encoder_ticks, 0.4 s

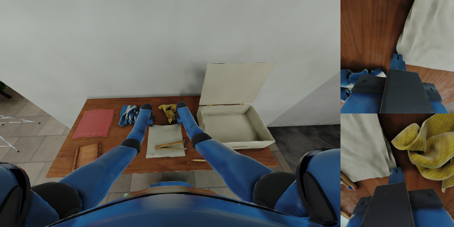R joints -12 35 46 0 -81 -78, 615 -103 20, 0 0 -100, 100 1 0, 2. L joints -8 32 51 0 -83 -82, 610 140 18, 0 0 -100, -100 0 0, 2. Torso joints 740. Base. Camera 104 -3 858, 60 -2 -80, -4 -100 0
1913,2448,2570,2049,1125,1155,2,1955,2416,2623,2049,1103,1118,2,740,0,0,2048

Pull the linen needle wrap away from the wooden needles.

1913,2448,2570,2049,1125,1155,1,1955,2416,2623,2049,1103,1118,0,740,0,0,2048
